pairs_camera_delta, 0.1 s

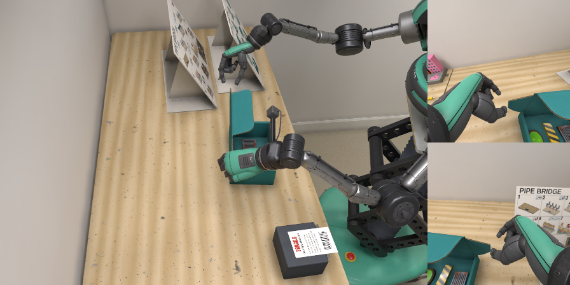R 56 -209 1301, -13 96 26, -97 -17 14, 17, tips 15 24 124, 15 69 125, 6 44 74, -10 40 66, -22 39 60. L 51 56 1057, -11 18 98, 98 -14 14, 17, tips 15 -24 124, 15 -69 126, 7 -44 74, -9 -40 66, -22 -40 59. Base. Camera 1001, 2 -68 -73

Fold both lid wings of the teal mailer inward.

R: position x=+0 y=+6 z=-1 grip=-1 thumb thumb_x=+0 thumb_y=+2 thumb_z=+0 index index_x=+0 index_y=-1 index_z=+0 middle middle_x=+0 middle_y=+0 middle_z=+0 ring ring_x=+0 ring_y=+0 ring_z=+0 little little_x=+0 little_y=+0 little_z=+0 | L: position x=+0 y=-2 z=+6 rotation rx=-0.1 ry=-0.1 rz=+0.0 grip=-1 thumb thumb_x=+0 thumb_y=-1 thumb_z=+0 index index_x=+0 index_y=+2 index_z=+0 middle middle_x=+0 middle_y=+0 middle_z=-1 ring ring_x=+0 ring_y=+0 ring_z=+0 little little_x=+0 little_y=+0 little_z=+0 | base forward=+0 left=+0 turn_left=+0.0
